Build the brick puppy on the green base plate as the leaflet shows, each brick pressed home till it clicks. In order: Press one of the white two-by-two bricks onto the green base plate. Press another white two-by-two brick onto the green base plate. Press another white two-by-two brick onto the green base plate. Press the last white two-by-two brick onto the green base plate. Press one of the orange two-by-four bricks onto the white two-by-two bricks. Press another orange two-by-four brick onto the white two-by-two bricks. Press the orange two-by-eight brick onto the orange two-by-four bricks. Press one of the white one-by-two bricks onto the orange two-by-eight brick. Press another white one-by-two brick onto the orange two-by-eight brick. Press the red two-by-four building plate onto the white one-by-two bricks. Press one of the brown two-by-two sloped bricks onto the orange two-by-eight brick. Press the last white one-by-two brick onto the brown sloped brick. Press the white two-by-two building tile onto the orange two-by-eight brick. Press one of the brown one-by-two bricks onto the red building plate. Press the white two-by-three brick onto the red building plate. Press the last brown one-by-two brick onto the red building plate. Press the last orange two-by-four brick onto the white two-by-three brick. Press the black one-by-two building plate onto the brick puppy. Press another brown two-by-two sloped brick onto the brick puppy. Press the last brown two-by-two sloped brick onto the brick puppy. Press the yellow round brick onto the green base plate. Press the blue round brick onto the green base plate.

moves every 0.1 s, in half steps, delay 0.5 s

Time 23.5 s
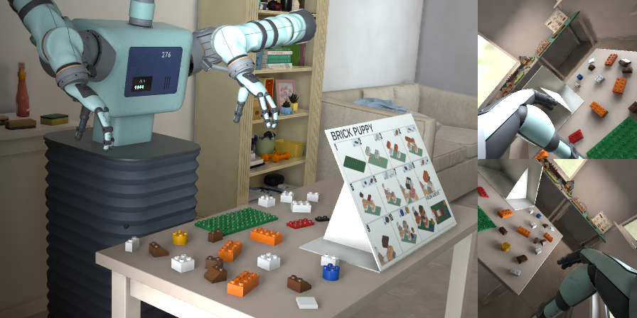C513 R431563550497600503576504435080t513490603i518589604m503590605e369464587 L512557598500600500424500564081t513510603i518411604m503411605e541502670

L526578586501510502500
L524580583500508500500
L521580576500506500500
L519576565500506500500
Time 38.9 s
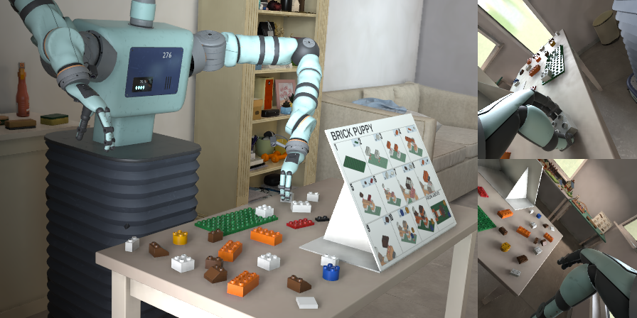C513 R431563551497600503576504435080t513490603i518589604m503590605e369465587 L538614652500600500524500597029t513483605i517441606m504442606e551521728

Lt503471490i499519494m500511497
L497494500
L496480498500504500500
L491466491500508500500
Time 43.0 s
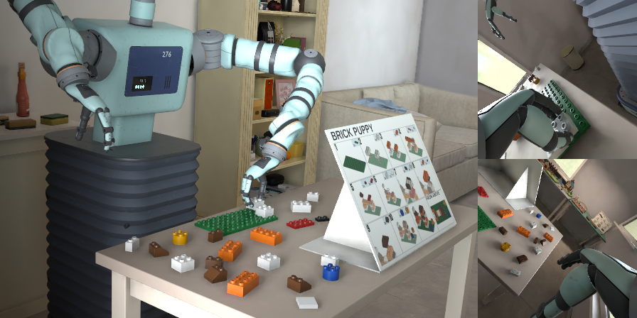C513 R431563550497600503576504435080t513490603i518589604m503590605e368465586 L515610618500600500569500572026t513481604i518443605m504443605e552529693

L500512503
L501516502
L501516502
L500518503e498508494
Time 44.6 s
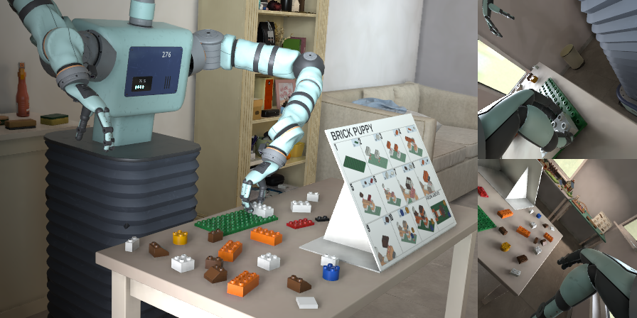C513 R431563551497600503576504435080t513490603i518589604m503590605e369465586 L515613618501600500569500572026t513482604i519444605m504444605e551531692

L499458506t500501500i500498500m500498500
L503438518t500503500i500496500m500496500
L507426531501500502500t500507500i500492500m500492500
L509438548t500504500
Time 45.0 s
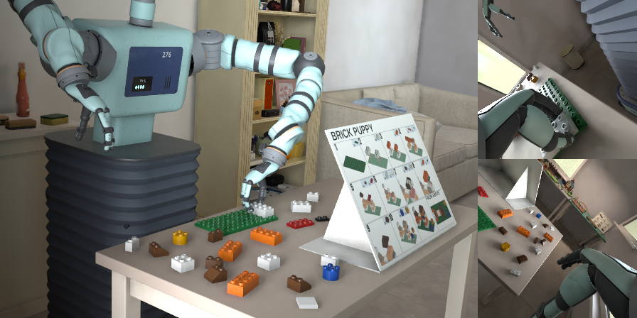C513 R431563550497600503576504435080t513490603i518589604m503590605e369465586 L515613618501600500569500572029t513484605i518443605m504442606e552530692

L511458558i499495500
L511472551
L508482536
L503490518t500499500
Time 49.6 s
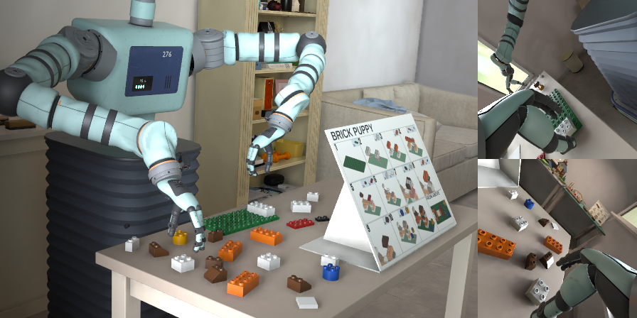C513 R479605528500600500565500424074t513496605i518582606m503584605e392539546 L519593632500600500569500572043t513488605i518433606m504433606e554516710

Rt500511500i500488500m500488500
Rt500509500i500494500m500495500
Rt500498500i500497500m500497500
Rt501508498i500494498m500498499
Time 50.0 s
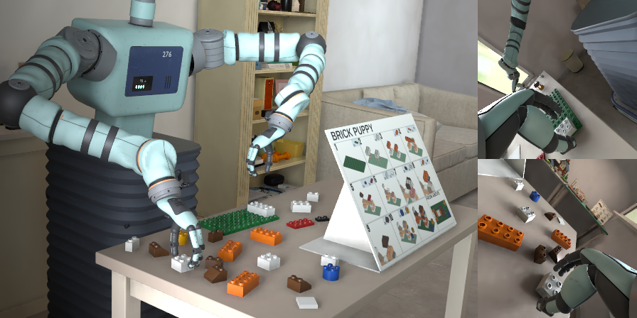C513 R479613527500600500565500424047t513509605i518568606m503569605e393544547 L519593632500600500569500572043t513488605i518433606m504433606e554516710

Rt502519494i499486496m500493497
Rt503531489i499481493m500491496
Rt503529490
Rt502529489i500480493m500490497
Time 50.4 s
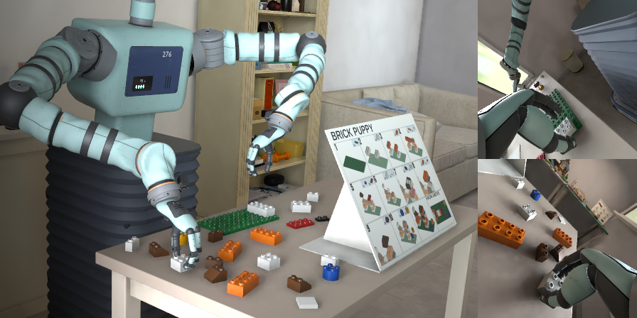C513 R479614528500600500565500424028t513518605i518559606m503559606e393545547 L519593632500600500569500572043t513488605i518433606m504433606e554516710

hold
R501490504
R503474508
R508462521500498500500
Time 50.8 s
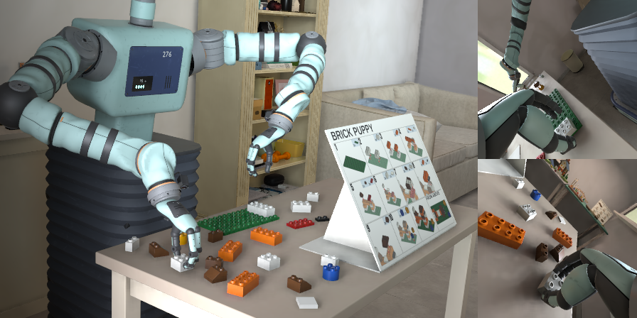C513 R479614528500600500565500424026t513519604i517558605m503558605e393545547 L519593632500600500569500572043t513488605i518433606m504433606e554516710

R517458549
R528460575500496500500e529496497
R538468600
R543476614500496500500
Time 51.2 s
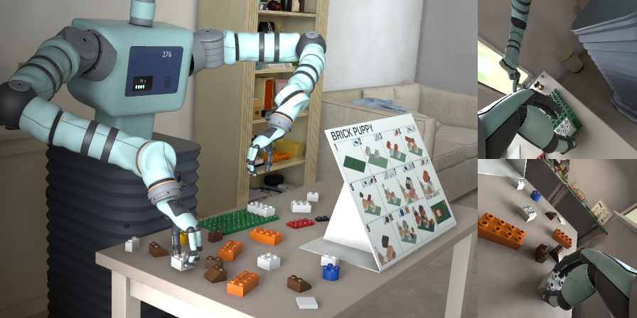C513 R479613528500600500565500424026t512520604i519557605m503558605e393545547 L519593632500600500569500572043t513488605i518433606m504433606e554516710

R545484617500494500500
R545490617
R544494618501496502500e585532524
R542498615501494502500
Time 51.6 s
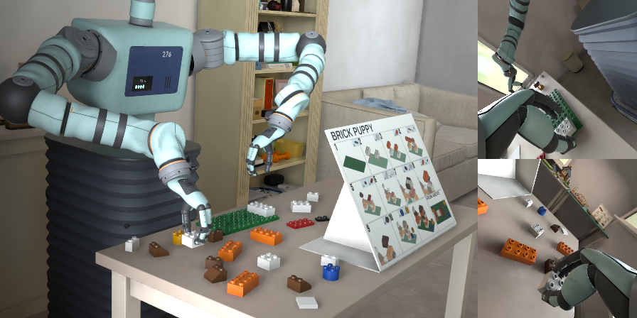C513 R485605541500600500567500426026t512520604i519557605m503558605e396543546 L519593632500600500569500572043t513488605i518433606m504433606e554516710

R540502609500494500500
R536510597
R528516578502496499500
R519520558t504529489i498480493m501489496
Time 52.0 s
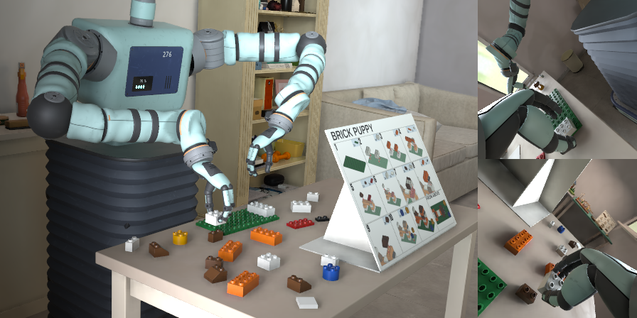C513 R495603567500600500569500428026t512520604i519557605m503558605e410550549 L519593632500600500569500572043t513488605i518433606m504433606e554516710

R509526530500498500500
R502522510
R498510501
hold
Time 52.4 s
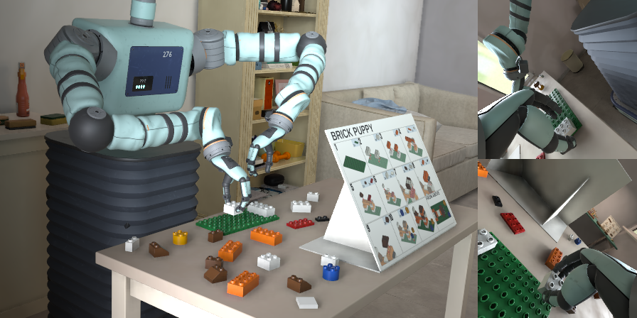C513 R504605589499600500572501430026t512520604i519557605m503558605e428558557 L519593632500600500569500572043t513488605i518433606m504433606e554516710

hold
R498496501
Re503494498
hold
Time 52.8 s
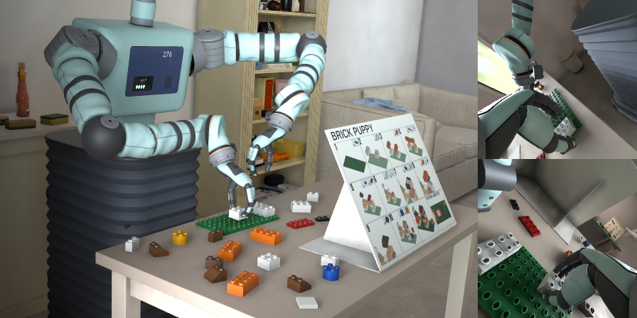C513 R506610595499600500573501431025t513520604i517558605m504558605e433563562 L519593632500600500569500572043t513488605i518433606m504433606e554516710

hold
R498498501
R501498504499500498500
R500500507497500500500
R499504506
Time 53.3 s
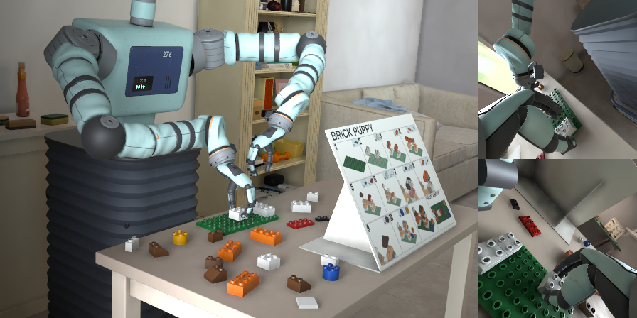C513 R506610595499600500573501431025t513520604i517558605m504558605e433562562 L519593632500600500569500572043t513488605i518433606m504433606e554516710

R498506501
R497506500
R497506500
R498506501
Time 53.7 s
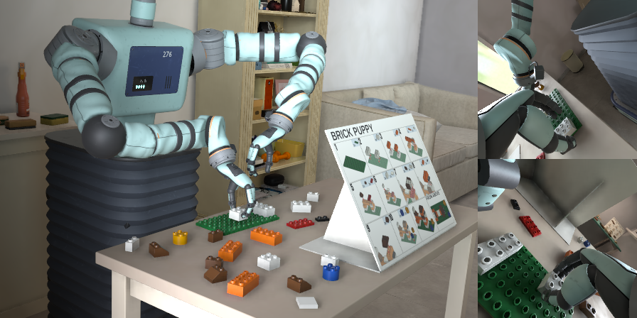C513 R506610596500600500573500431025t513520604i517558605m504558605e433562563 L519593632500600500569500572043t513488605i518433606m504433606e554516710

R498508501
R498510501
R497512500
R497514500
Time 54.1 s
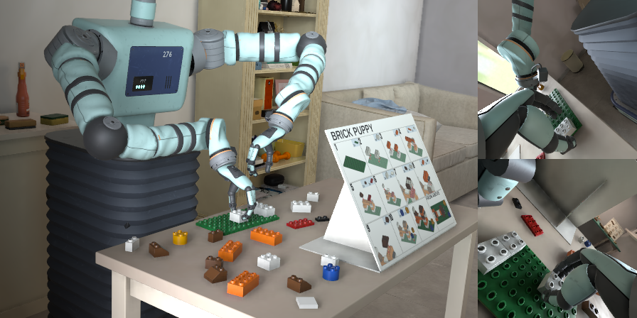C513 R506612596499600499573500431025t513520604i517558605m504558605e433563563 L519593632500600500569500572043t513488605i518433606m504433606e554516710

R497518500
R497520500
R498522501
R502500499500500500500
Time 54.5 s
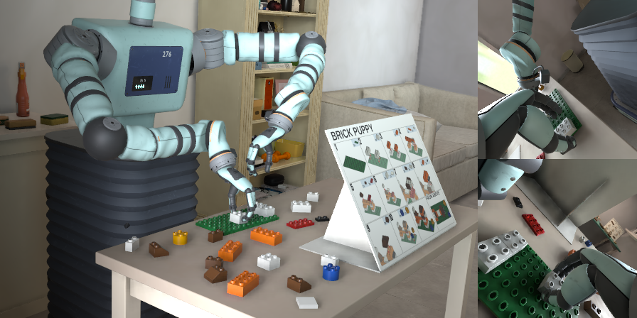C513 R507613596500600499573499431025t513520604i517557605m504558605e433564564 L519593632500600500569500572043t513488605i518433606m504433606e554517710

R499498498
R498502501500500500500
hold
hold
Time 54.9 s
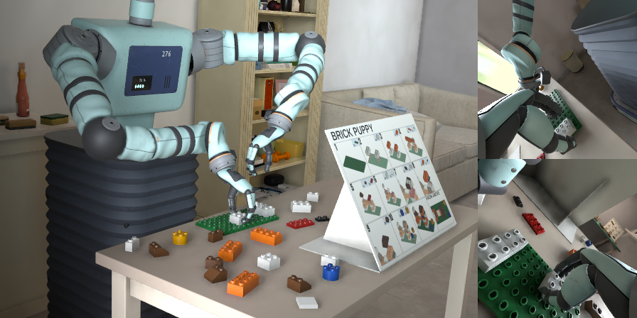C513 R507614596500600499573499431025t513519604i517557605m504558605e433564564 L518593632500600500569500572043t513488605i518433606m504433606e554517710

hold
R497498502t502526491i500482494m500491497
R497496500t501512497i500492498m500496499
R497496500t500499500i500501500m500501500
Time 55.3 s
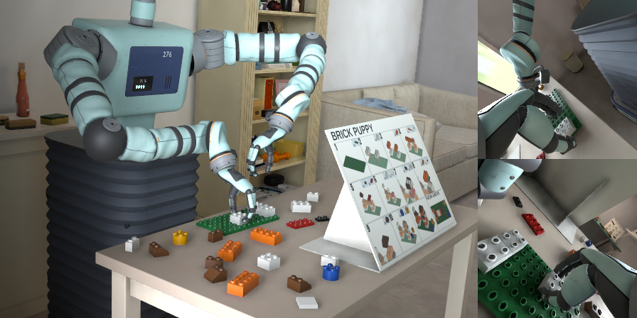C513 R507613596500600499573500431025t513519604i517557605m504557605e433564564 L519593632500600500569500572043t513488605i518433606m504433606e554517710

R498492501500502500500
R497478500t500499500i500502500m500502500
R500462493t500499500i500502500m500502500
R508456463t500497500i500504500m500504500
R516460428t500491500i500509500m500509500
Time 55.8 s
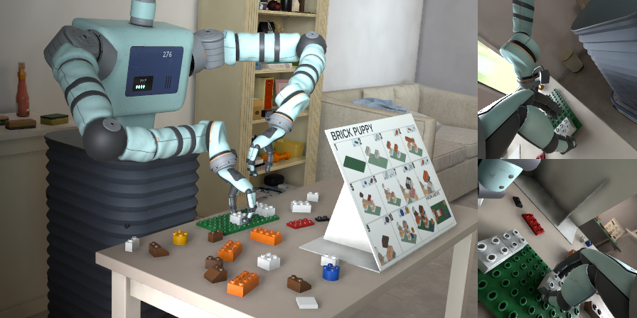C513 R507613596500600499573500431026t513518604i517557605m503558605e433564564 L519593632500600500569500572043t513488605i518433606m504433606e554516710

R520472400t500487500i500514500m500514500
R523480383502502499500t500484500i500517500m500517500e479456466
R526486377t500487500i500514500m500514500
R527490378500502500500
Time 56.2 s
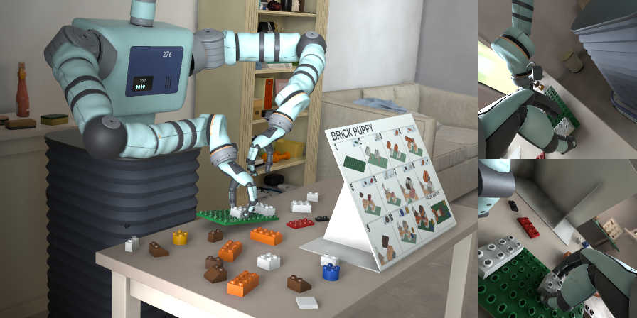C513 R507608594500600499572500431031t513516604i517560605m503560605e433563563 L519593632500600500569500572043t513488605i518433606m504433606e554516710

R526492384
R522494392
R519498409
R514500426
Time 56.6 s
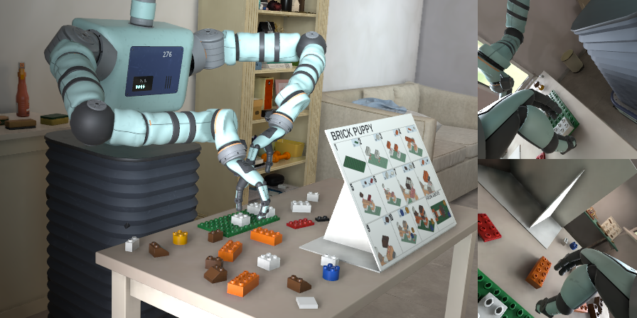C513 R513602567500600500572500430065t513501604i517578606m503578606e428552554 L519593632500600500569500572043t513488605i518433606m504433606e554516710

R509500447
R506498467
R504498485
R500498497
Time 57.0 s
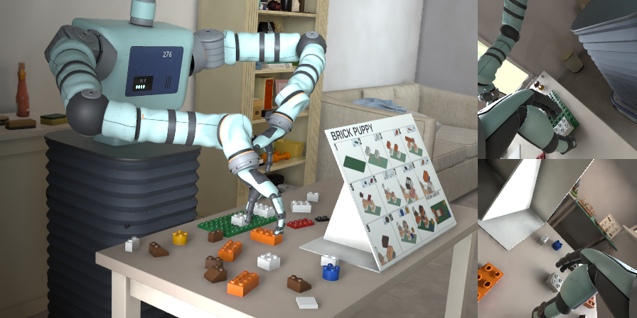C513 R518602545499600500571501430072t513497604i517581606m503581605e428548553 L519593632500600500569500572043t513488605i518433606m504433606e554516710

R498498501500502500500
hold
R497496502
hold
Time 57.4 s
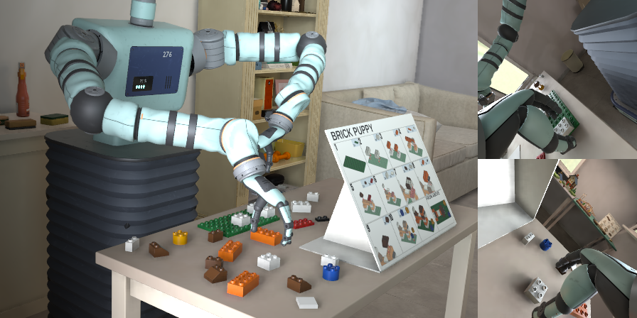C513 R521602534500600500571500430072t513497604i517581606m503581605e430547553 L519593632500600500569500572043t513488605i518433606m504433606e554516710

R498500501t500504500i500498500m500498500
R500512503t500509500i500493500m500492500
R500526503t500513500i500489500m500488500
R500536503t500512500i500490500m500488500
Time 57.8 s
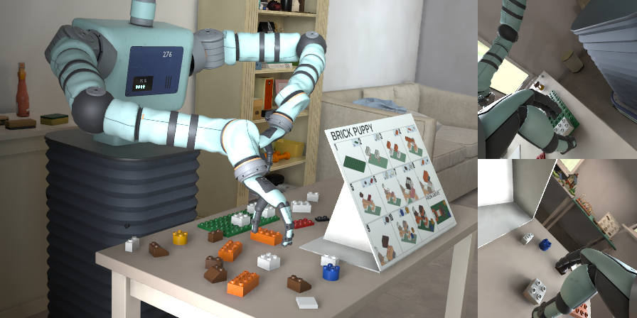C513 R521602534499600500571501429072t513497604i517581606m503581605e430547553 L519593632500600500569500572043t513488605i518433606m504433606e554516710

R500542503t500512500i500490500m500488500
R498536501499500498500t500511500i500489500m500488500
R497524502t500510500i500489500m500488500e507508507
R498512501t500510500i500488500m500495500
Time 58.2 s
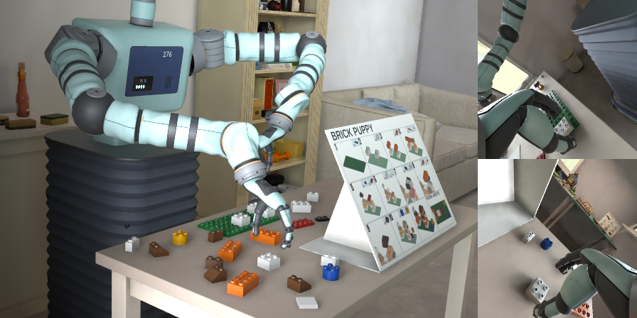C513 R521604534499600500571501429063t513502604i517577606m503577605e431548554 L519593632500600500569500572043t513488605i518433606m504433606e554516710

R498500501t500503500i500493500m500494500
Rt500503499i500496499m500497499
Rt501515496i500490497m500493498
Rt503526491i500484494m500491496
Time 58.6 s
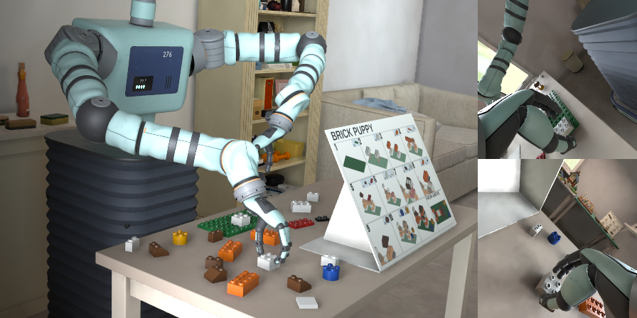C513 R521613535500600500571500429035t513516605i517564606m503562606e432552556 L519593632500600500569500572043t513488605i518433606m504433606e554516710

Rt503530489i500483493m500491496
Rt503530489i499481493m501489496
hold
R498494501500498500500
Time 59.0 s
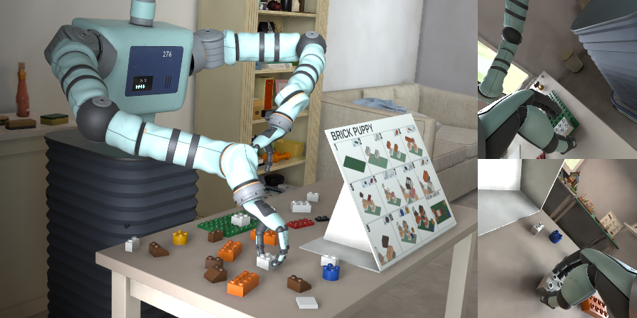C513 R521614535500600500571500429027t513518605i517558606m503558605e432552556 L519593632500600500569500572043t513488605i518433606m504433606e554516710

R498482504500494500500
R494470512500486500500
R487468534502470499500
R480468555502456499500
R472472576500448500500
R468478591500442500500
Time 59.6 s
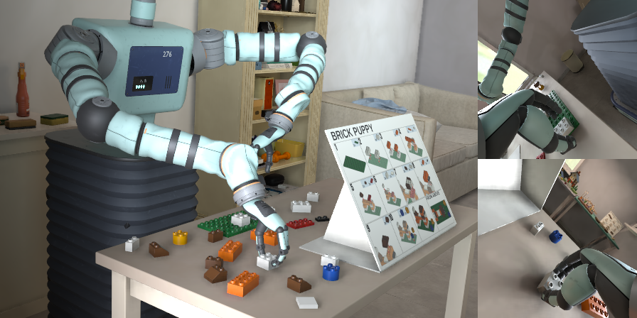C513 R521614535500600500571500430025t513520604i516558605m504558605e432552556 L519593632500600500569500572043t513488605i518433606m504433606e554516710

R467482599501438502500
R466484602501438502500 L498498501
R466488605503438500500e484484491
R466490605503438500500
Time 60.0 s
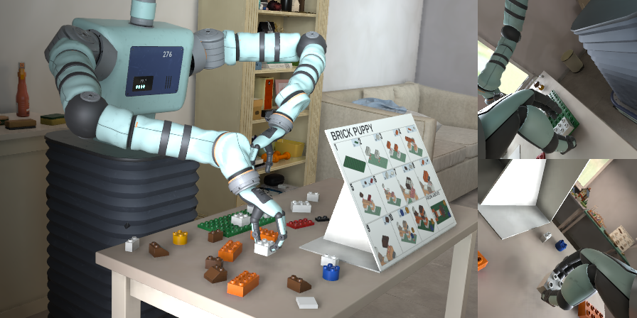C513 R519608541500600500585500447025t513520604i516558605m504558605e426549552 L519593632500600500569500572043t513488605i518433606m504433606e554516710

R465490603503440500500
R466494602501440502500
R470496597501440502500
R472498588503442500500
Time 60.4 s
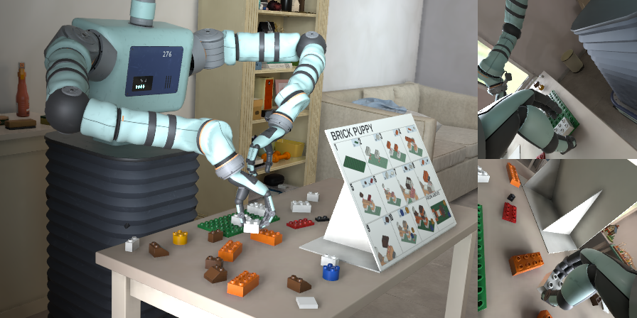C513 R512604562500600499599500489025t513520604i516558605m504558605e418547549 L519593632500600500569500572043t513488605i518433606m504433606e554516710

R476500570502450499500
R482504551500458500500
R489510532501472502500
R495514513501486502500
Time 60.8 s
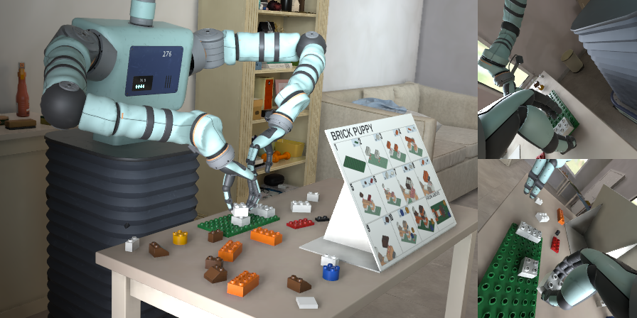C513 R505603585500600499594500535025t513520604i516558605m504558605e417545548 L519593632500600500569500572043t513488605i518433606m504433606e554516710

R498510504
hold
hold
hold
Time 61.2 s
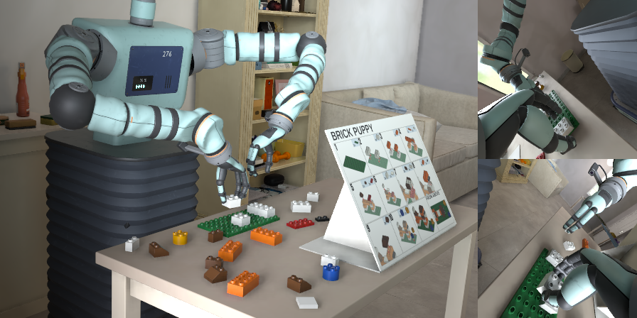C513 R500604601501600500572500569025t513520604i516558605m504558605e422546550 L519593632500600500569500572043t513488605i518433606m504433606e554516710

R499498496499494498500
R500498490499488498500
R500498490499488498500
R500498490499490498500
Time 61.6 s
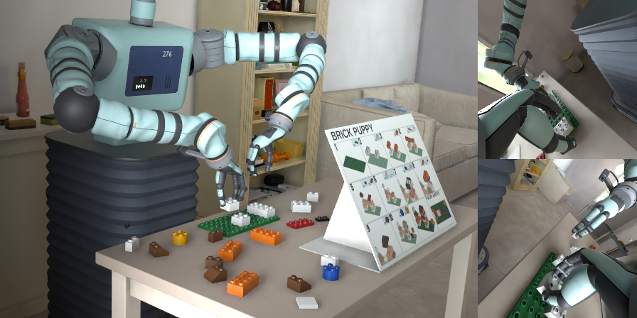C513 R500606602500600500569500572025t513520604i516558605m504558605e422547550 L519593632500600500569500572043t513488605i518433606m504433606e554516710

hold
hold
Rt501529489i501481494
hold
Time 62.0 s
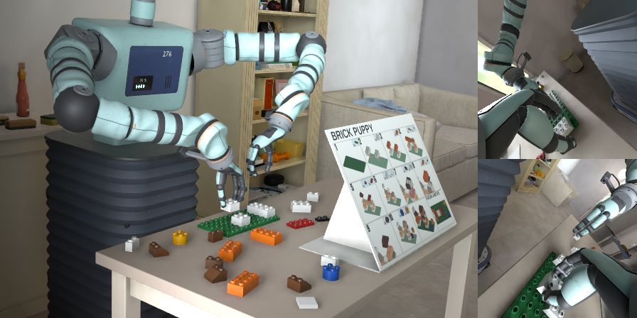C513 R500606600501600500565500576025t513520604i516558605m504558605e423547550 L519593632500600500569500572043t513488605i518433606m504433606e554516710

hold
R498500501
R498504501497500500500
R498508501
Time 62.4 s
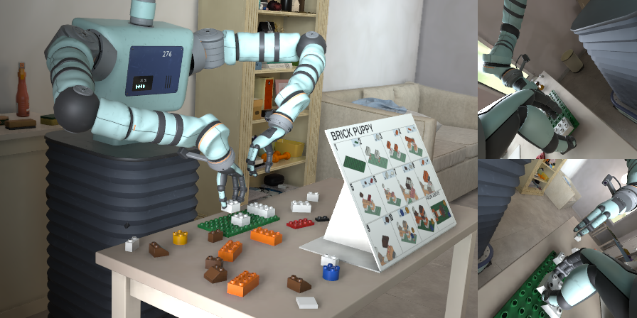C513 R500606599501600499563500578025t513520604i516558605m504558605e423547550 L519593632500600500569500572043t513488605i518433606m504433606e554516710

R498508501t504529489i498482494m499488496
R498508501
R500508500
R500508500
